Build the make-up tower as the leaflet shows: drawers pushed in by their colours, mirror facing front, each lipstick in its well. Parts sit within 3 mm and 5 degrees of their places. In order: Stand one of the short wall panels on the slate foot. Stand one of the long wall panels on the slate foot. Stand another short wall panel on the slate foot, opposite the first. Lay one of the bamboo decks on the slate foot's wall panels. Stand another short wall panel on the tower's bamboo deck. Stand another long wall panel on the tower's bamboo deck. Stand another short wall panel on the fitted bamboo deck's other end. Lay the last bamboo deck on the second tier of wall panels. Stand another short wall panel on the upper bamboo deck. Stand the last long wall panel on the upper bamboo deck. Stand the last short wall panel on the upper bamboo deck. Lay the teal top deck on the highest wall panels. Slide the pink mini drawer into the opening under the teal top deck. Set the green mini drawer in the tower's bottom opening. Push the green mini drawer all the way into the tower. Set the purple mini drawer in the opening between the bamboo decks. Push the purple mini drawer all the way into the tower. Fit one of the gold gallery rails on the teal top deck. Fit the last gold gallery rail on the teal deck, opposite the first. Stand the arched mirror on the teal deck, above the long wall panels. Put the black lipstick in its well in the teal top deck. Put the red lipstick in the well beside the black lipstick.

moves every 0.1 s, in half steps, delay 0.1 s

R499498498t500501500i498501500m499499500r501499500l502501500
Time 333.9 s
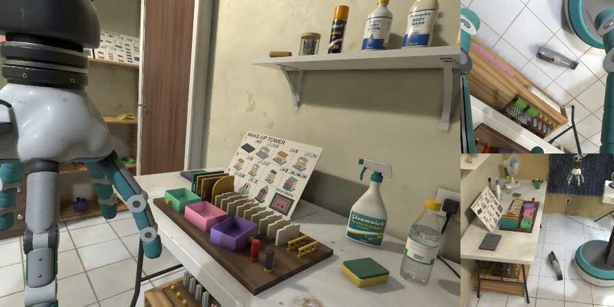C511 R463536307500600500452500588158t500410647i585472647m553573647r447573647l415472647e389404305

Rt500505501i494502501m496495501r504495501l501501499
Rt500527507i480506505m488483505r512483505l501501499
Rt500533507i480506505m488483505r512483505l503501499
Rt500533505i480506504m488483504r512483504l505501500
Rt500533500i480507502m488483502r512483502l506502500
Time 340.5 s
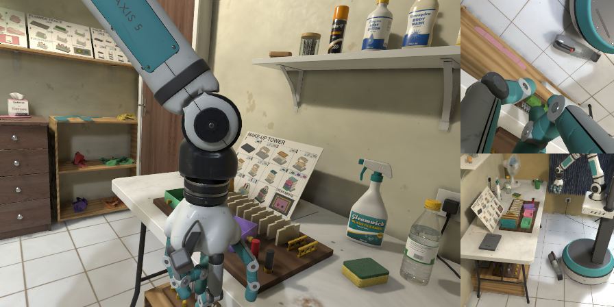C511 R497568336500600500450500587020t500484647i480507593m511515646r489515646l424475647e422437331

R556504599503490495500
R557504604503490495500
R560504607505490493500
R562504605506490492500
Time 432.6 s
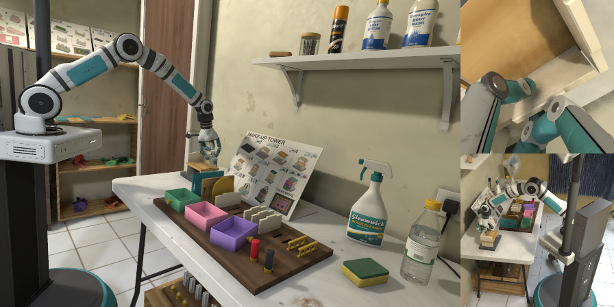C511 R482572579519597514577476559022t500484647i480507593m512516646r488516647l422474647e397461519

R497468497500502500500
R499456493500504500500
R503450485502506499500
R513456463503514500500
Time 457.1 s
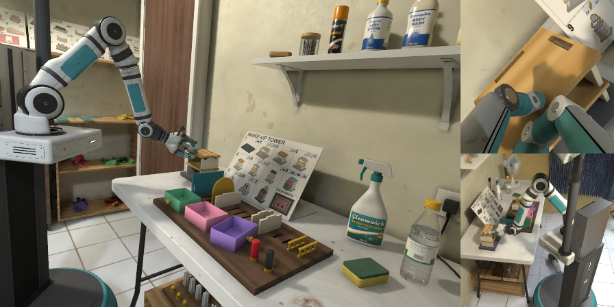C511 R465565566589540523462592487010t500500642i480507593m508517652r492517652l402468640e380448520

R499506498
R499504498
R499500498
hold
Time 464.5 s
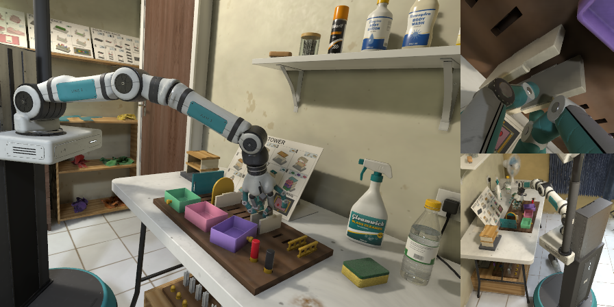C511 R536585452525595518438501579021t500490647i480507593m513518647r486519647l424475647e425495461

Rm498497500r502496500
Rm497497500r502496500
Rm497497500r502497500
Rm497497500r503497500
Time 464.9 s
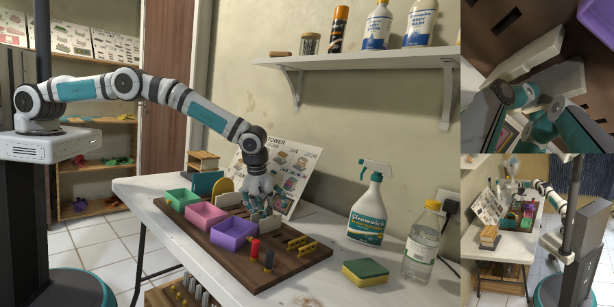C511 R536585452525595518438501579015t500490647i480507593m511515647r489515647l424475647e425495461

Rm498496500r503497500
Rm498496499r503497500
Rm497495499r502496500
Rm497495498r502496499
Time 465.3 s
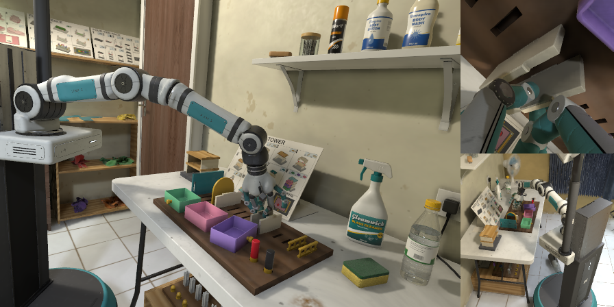C511 R536585452525595518438501579010t500489647i480507593m508511648r492512647l424475647e425495461

Rt500502499m497495498
Rt500504498m496494497r503496499
Rt500505498m496495497r503496499
Rt500506497
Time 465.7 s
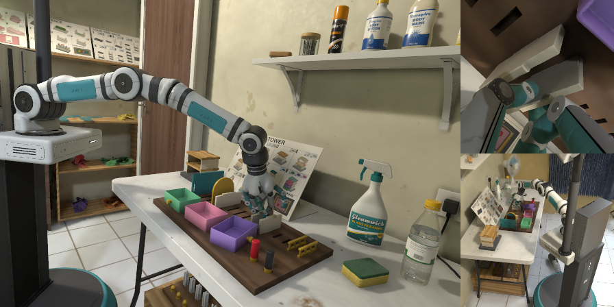C511 R536585452525595518438501579008t500488647i480507593m507509647r492510647l424475647e425495461

Rt500507497
R497486500
R496470501
R491454511500502500500
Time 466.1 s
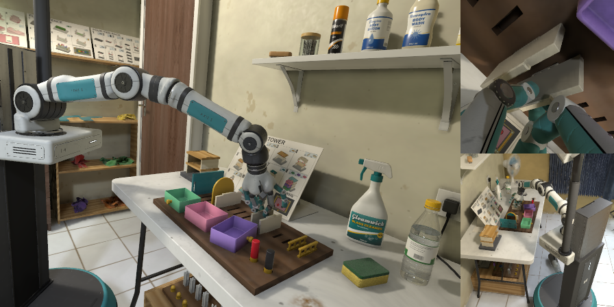C511 R535583452525595518438501579007t500489647i480507593m507509647r493510648l424475647e425494461

R484444527501504502500
R471440552501506504500
R459438575501506507500
R449440594501506507500
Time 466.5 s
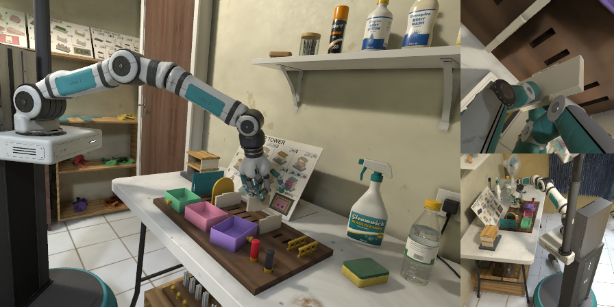C511 R532574458524595518441500580007t500489647i480507593m507509647r493510648l424475647e421482464

R443444599500506506500
R441450603500504506500
R441454606
R441458606501500504500
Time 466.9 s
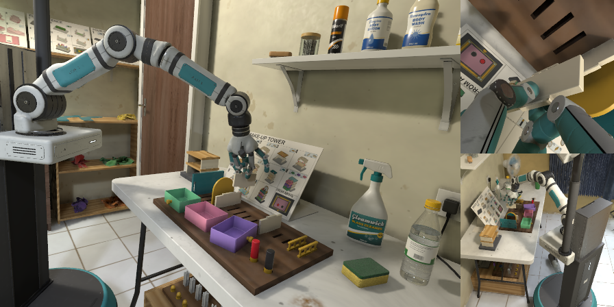C511 R519561482521596517444497583007t500489647i480507593m507509647r493510648l424475647e412464474

R439460607
R438464609
R438466609
R438470609500498500500
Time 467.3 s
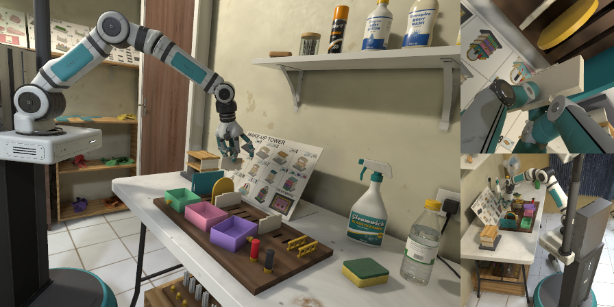C511 R506553506520597517444496583007t500489647i480507593m507509647r493510648l424475647e402452484

R439472610500496500500
R439476610503494500500
R438478609
R436482610503496497500
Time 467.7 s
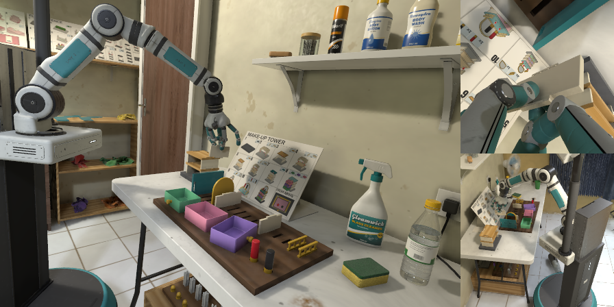C511 R493548531520596518442496581007t500489647i480507593m507509647r493510648l424475647e392445493

R436484610503494497500
R436488610503494497500
R436494610504496499500
R438498612506496498500
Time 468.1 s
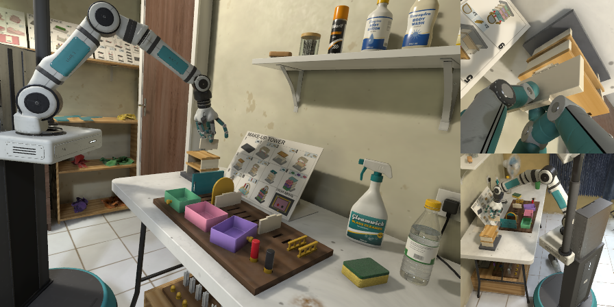C511 R481545552521596520440497580007t500489647i480507593m507509647r493510648l424475647e384442500

R438504609506496498500
R443512599
R451518584504498502500
R466522561504500502500
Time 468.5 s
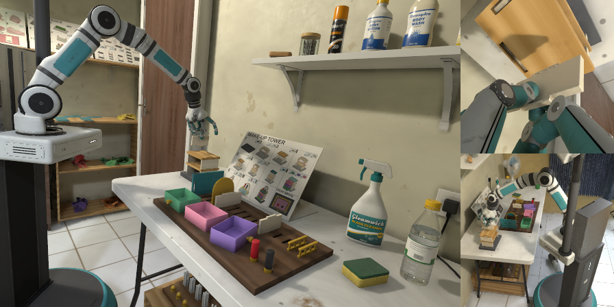C511 R467547578522595523438495578007t500489647i480507593m507509647r493510648l424475647e380442508

R477522538
R487514516501502502500
R494504505
hold
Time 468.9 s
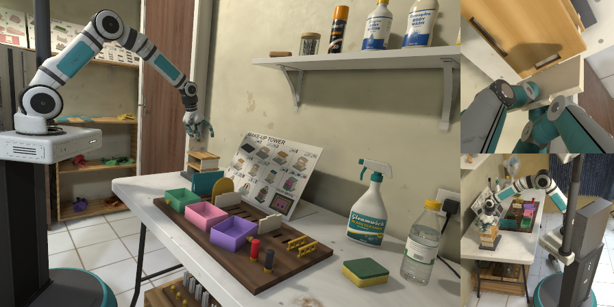C511 R463551586521595524438494579007t500489647i480507593m507509647r493510648l424475647e381444512

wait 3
R499496496
hold
R499496496
hold
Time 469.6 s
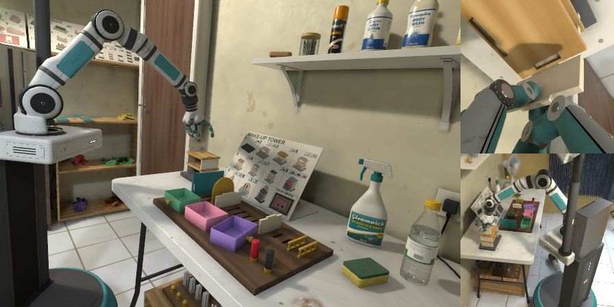C511 R463551586521595524438493579007t500489647i480507593m507509647r493510648l424475647e381445512

hold
hold
R497506497499500496500
R497514497499502493500
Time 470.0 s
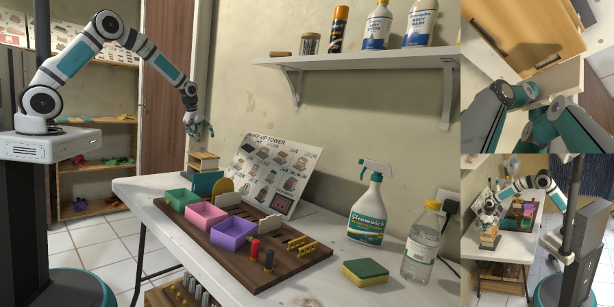C511 R463552586521595524438494579007t500489647i480507593m507509647r493510648l424475647e381444512

R497514497500502494500
R499510498
R499508498
R499506498
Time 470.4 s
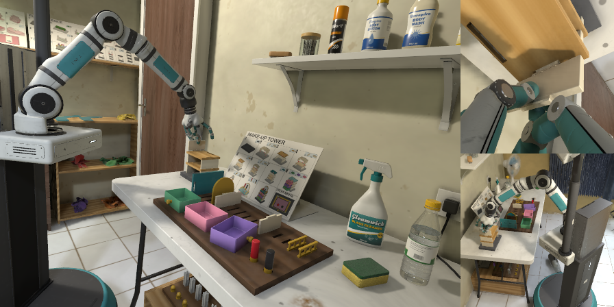C511 R463555586524594524439496579007t500489647i480507593m507509647r493510648l424475647e381445513

R497504497
R497504497
R499504498
R499502498
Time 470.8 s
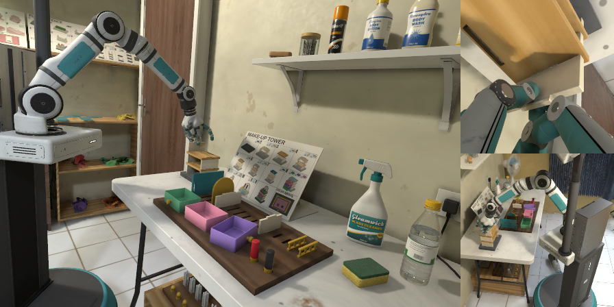C511 R463557586524594524439496579007t500489647i480507593m507509647r493510648l424475647e381445513

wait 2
Rt500494500m502503500r498503500l494498499
Rl491497497
Rm503503500l491497497
Rt500497500m503503500r498503500l493498498
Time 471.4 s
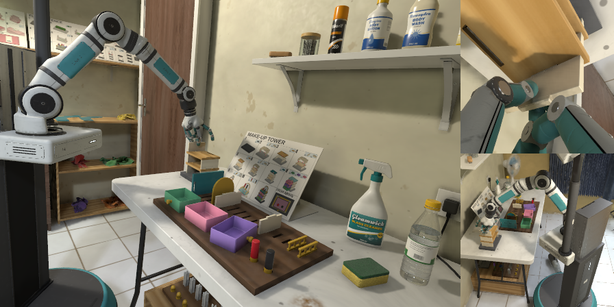C511 R463557586524594524439496579011t500486647i480507593m508511647r492511648l420474646e381445514

Rt500500499m502503500r498503500
Rt500502499m502504500r498503500l496499499
Rt500502500m502504500r498503500l496499499
Rm502503500r498503500l496499499
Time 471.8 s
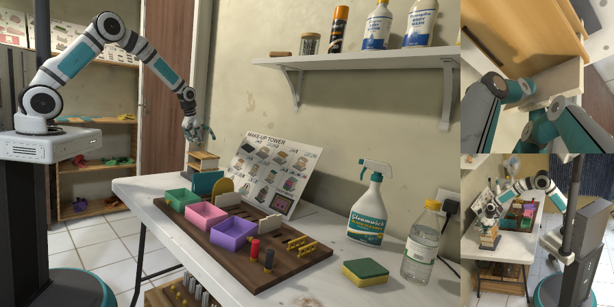C511 R463557586524594524439496579018t500484647i480507593m510514647r490514648l413472644e381445514

Rm502503500r498503500
Rr498503500l497499499
Rr498503500l497499499
Rr499502499l497499499
R497496497r500500499l497499499
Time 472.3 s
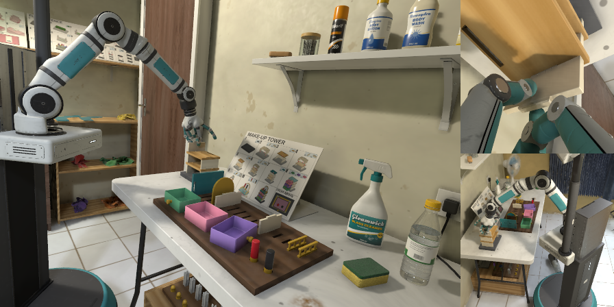C511 R463557586524594524439496579024t500485647i480507593m513518647r487518648l407470642e381445514

R499480496l497499499
R498462494499502498500l497499498
R491446487500502497500l497499499
R481438474
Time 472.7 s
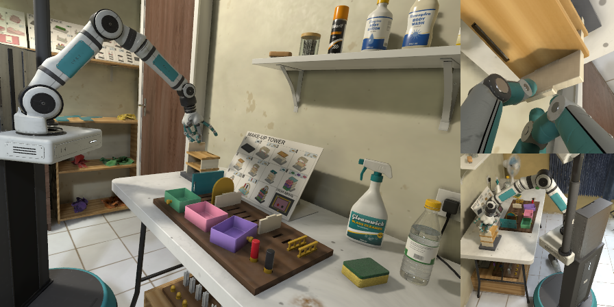C511 R463552585525594523440496580024t500485647i480507593m513518647r487518647l404469641e380444512

R471430445503504497500
R466426421505508496500
R468426401503512495500
R479434389503516495500
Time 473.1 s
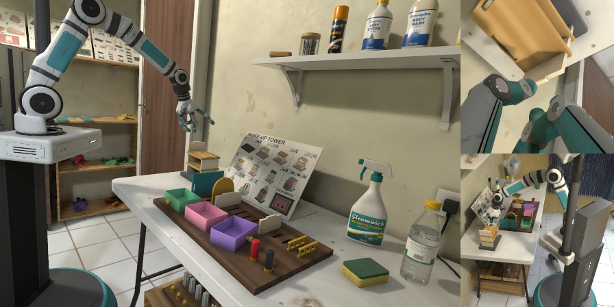C511 R457537572529593525443496582024t500485647i480507593m513518647r487518647l402468640e369435502

R492444380503520495500
R504454375502522496500
R517468372500522500500
R529478372498520504500
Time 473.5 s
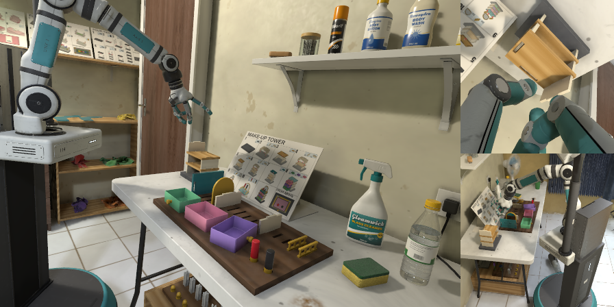C511 R457525546535591522455495589024t500485647i480507593m513518647r487518647l402468640e354429487

R542490371494512511500
R552502373493504516500
R562516378497494524500
R568524383502486527500
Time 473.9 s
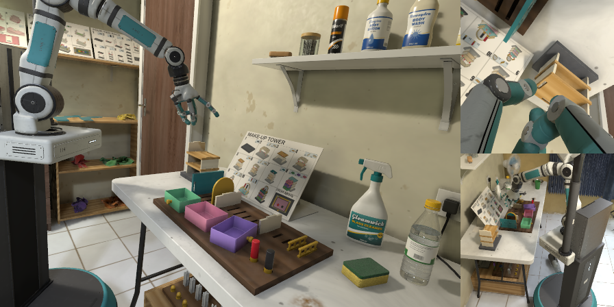C511 R466525519528594518462494592024t500485647i480507593m513518647r487518647l402468640e354429483

R574536389509480526500
R574546396515474524500
R575554409521472519500
R573558422523474512500
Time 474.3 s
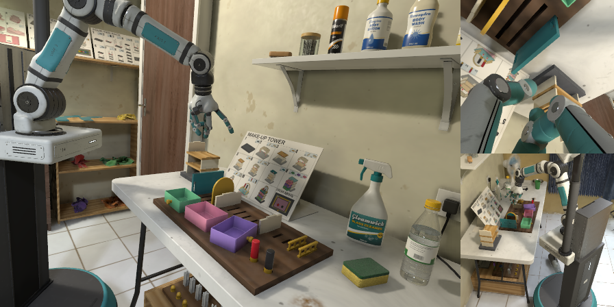C511 R482533496505596529449478583024t500485647i480507593m513518647r487518647l402468640e379436480

R570568432522478507500
R573578440520482504500
R570592456514488501500
R567602474
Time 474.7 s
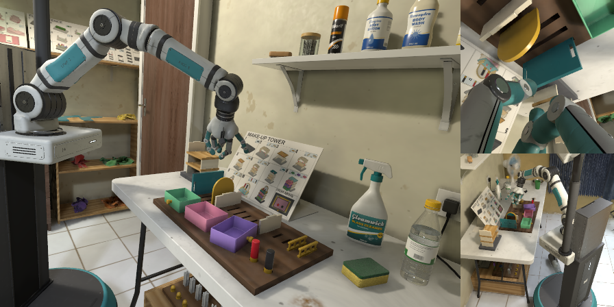C511 R498549483493590544439462569024t500485647i480507593m513518647r487518647l402468640e404455470

R553602494500498500500
R539596514500498503500
R521580524500498503500
R508558525498498501500
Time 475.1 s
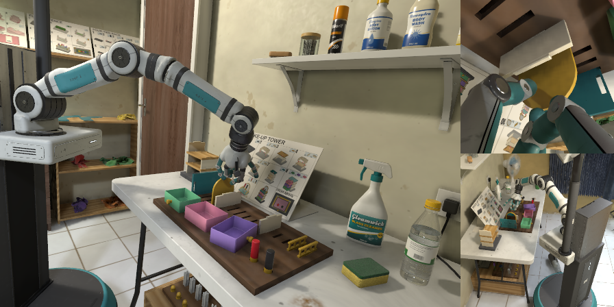C511 R508571482490589545438459567024t500485647i480507593m513518647r487518647l402468640e419476467

R500530516500498500500
R498510507
R498500501
hold
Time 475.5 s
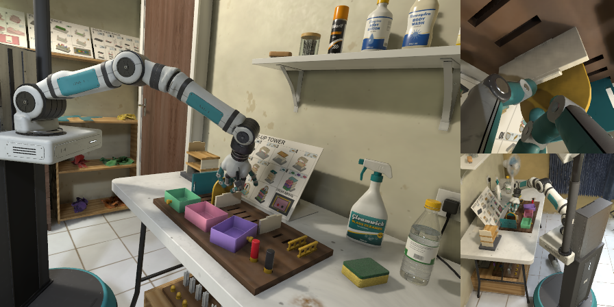C511 R509577485489589545437459566024t500485647i480507593m513518647r487518647l402468640e422483469

hold
hold
R498510501499500498500
R500522503
R500524503
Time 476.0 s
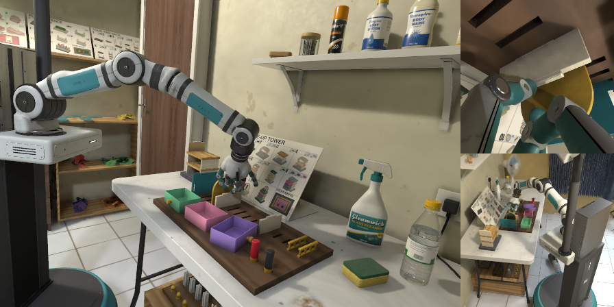C511 R509579486489589544437460566024t500485647i480507593m513518647r487518647l402468640e422483469

R499520498499500498500
R497518497
R499516498
R499516498
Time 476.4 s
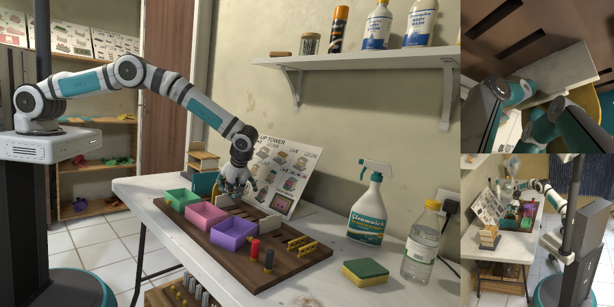C511 R509584486490589544437460566024t500485647i480507593m513518647r487518647l402468640e423485469

R499516498
R497512500
hold
R499500498
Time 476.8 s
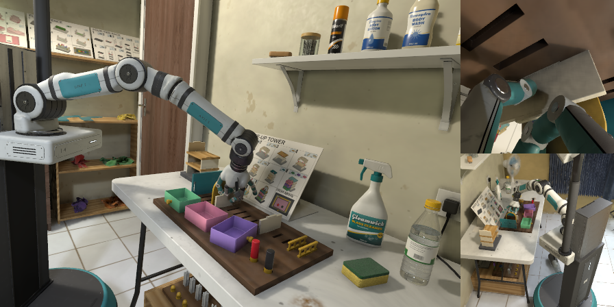C511 R509587486490589544437460566024t500485647i480507593m513518647r487518647l402468640e424487469

R499498498500500500500
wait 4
R497498500
hold
hold
hold
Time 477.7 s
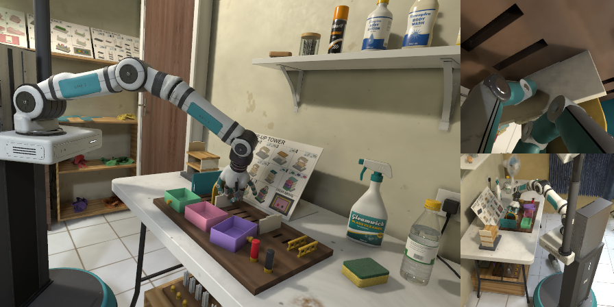C511 R509587486490589544437460566024t500485647i480507593m513518647r487518647l402468640e424487469

Rt500512496m497495500r504495500
hold
Rm497495500
Rt500507498m497495500r503495500
Rt500509496m497495500
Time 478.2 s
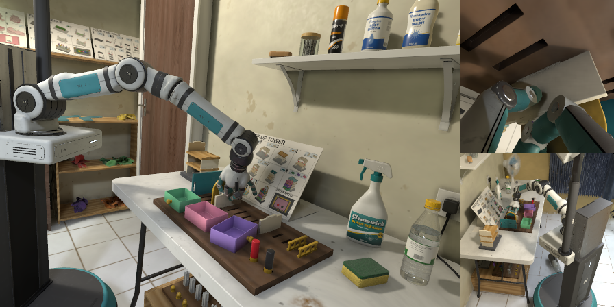C511 R509587486490589544437460566014t500494645i480507593m511515648r489516648l402468640e424487469

Rt500510495r502494500
Rt500511494m497495500
Rt500511493m497493498r501492499
Rr502491498
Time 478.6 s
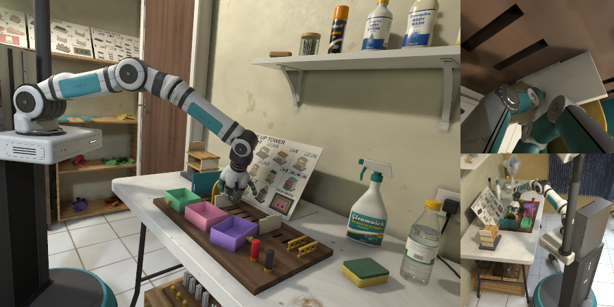C511 R509587486490589544437460566012t500496645i480507593m510516651r490516651l402468640e424487469

hold
R497498500
hold
R497496500
R497482500
R499464498
R498442491499502498500
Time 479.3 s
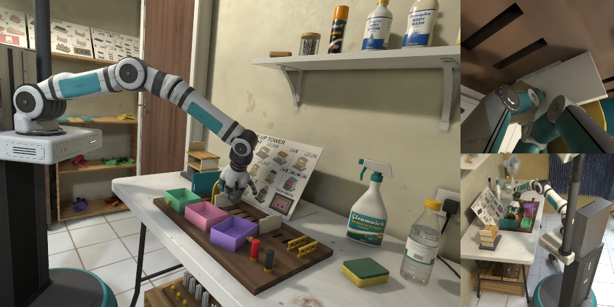C511 R509586486490589544437460566011t500497645i480507593m510516651r490515651l402468640e424486469

R500422484496508495500
R499398480490520495500
R496380483486530496500
R489370496482540497500
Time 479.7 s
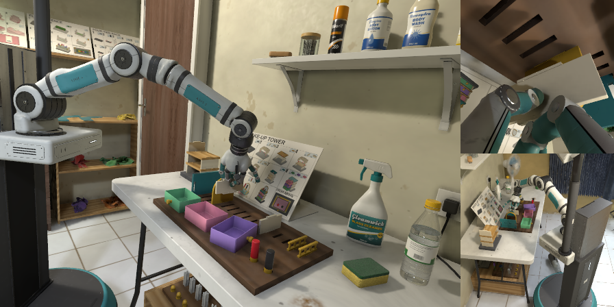C511 R509570483495591541441464572011t500497644i480507593m510516651r490515651l402468640e418474469

R482370513480548499500
R476378534480554499500
R472390553482558497500
R466408574485560495500
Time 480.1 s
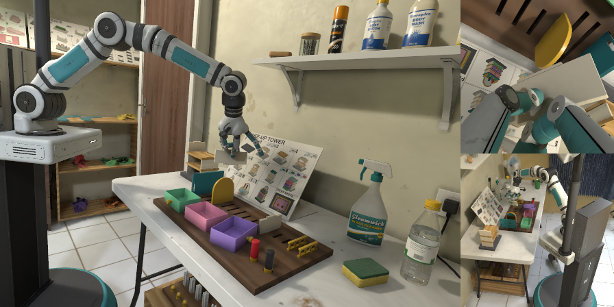C511 R507543485509596527470477592011t500497644i480507593m510516651r490515651l402468640e403454475

R460426592489558491500
R458448607494556490500
R457466616498554489500
R457486622504548489500
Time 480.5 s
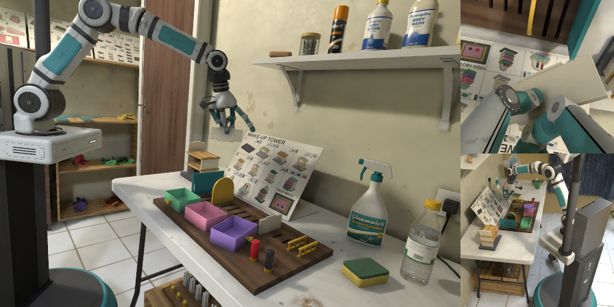C511 R500528501523597513506485599011t500497644i480507593m510516651r490515651l402468640e386441485

R458500623508542491500
R461516620511538491500
R463528619512534490500
R466540619513532491500
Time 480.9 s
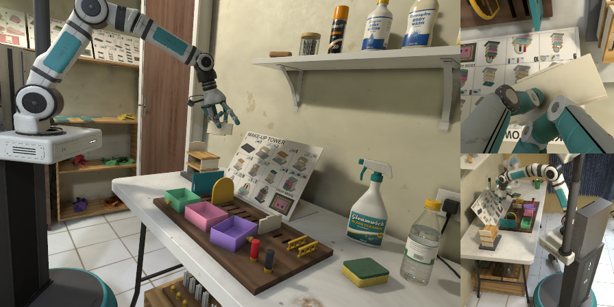C511 R491527531534594505541480589011t500497644i480507593m510516651r490515651l402468640e378437493

R469546617515530493500
R472556611516526494500
R475562606517524496500
R482564592516522497500
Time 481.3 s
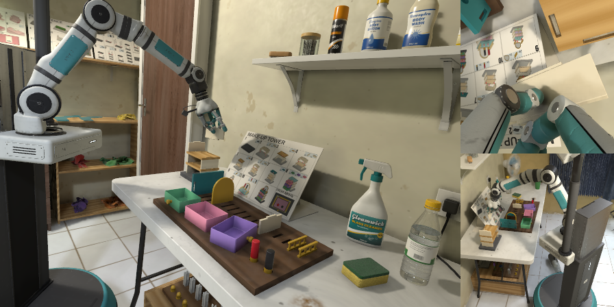C511 R485536554541591506556470577011t500497644i480507593m510516651r490515651l402468640e379440503

R487562577513518500500
R490552553510512499500
R493538532506508500500
R496516514503504500500
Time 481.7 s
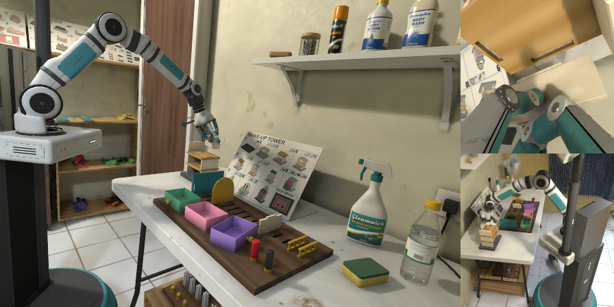C511 R482551575543590508567462564011t500497644i480507593m510516651r490515651l402468640e384447513

R498502501
hold
hold
R499498498
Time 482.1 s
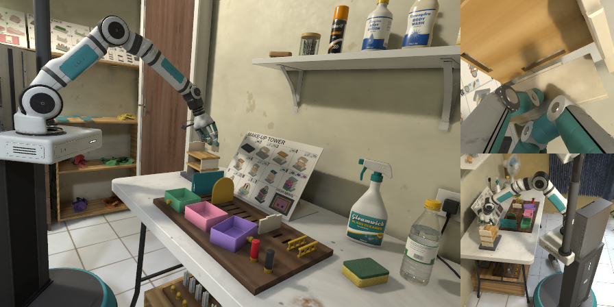C511 R482554577543590509568462562011t500497644i480507593m510516651r490515651l402468640e385448515

hold
R497502500502498499500
R493510504503496497500
R493514504503496497500
R496512501
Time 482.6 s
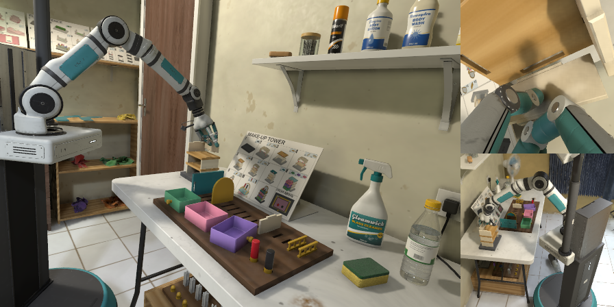C511 R481555577543589510567460563011t500497644i480507593m510516651r490515651l402468640e385448515

R496508498
R497506497
R499504498
R499504498
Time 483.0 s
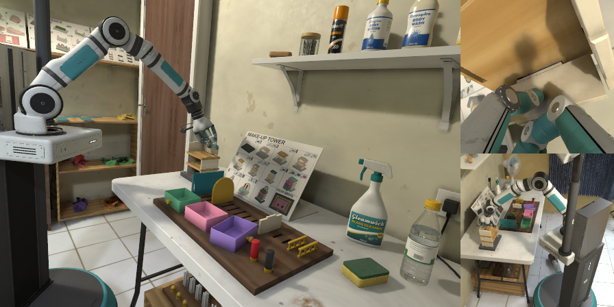C511 R481558578544589511566460563011t500497644i480507593m510516651r490515651l402468640e385449515

R499504498
R497504497
hold
hold
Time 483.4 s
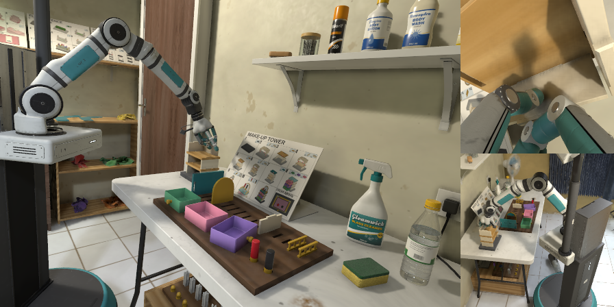C511 R481559578544589511566460563011t500497644i480507593m510516651r490515651l402468640e386449516

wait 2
Rt500492500m503505500r498502500l506502503
Rm504505500r496505500l508503504
Rt500492500l508502504
Rt500489502m505504500r496505500l507502503
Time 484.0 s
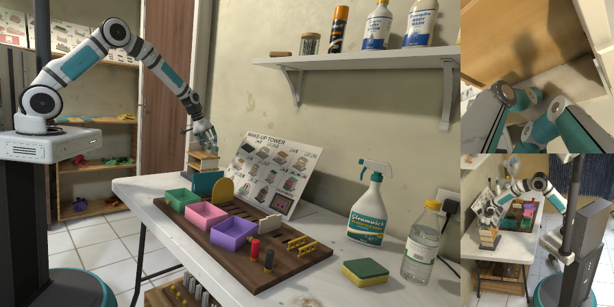C511 R481559578544589511566460563016t500493644i480507593m511518650r489516651l406470642e386449516

Rt500493502m505504500r496505500l506502502
Rt500496502m504504499r496505499
Rr496505499l504501501
Rm501501499r498503499l504501501
